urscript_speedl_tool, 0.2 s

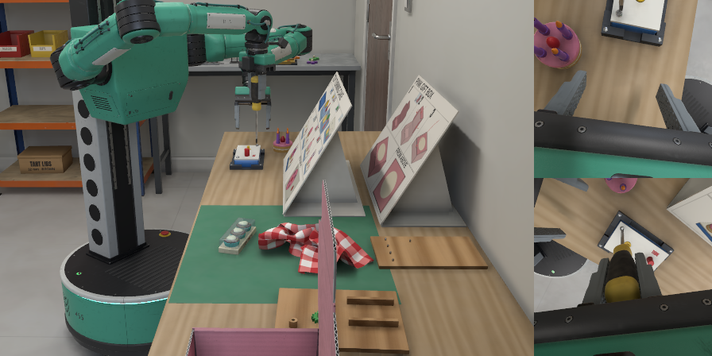R -33 393 1845, -1 100 -1, 68 0 -73, 29. L -51 514 1946, -2 87 -50, -100 0 3, 85. Base. Camera 582, 0 34 94, 100 1 0

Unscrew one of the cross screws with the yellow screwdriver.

speedl(in_tool([-0.004, 0.001, 0.000, -0.03, 0.01, 1.92]), a=5) # right
rq_move(253) # right
speedl(in_tool([0.000, 0.000, 0.000, 0.00, 0.00, 0.00]), a=5) # left
rq_move(59) # left
set_base([0.000, 0.000, 0.00])
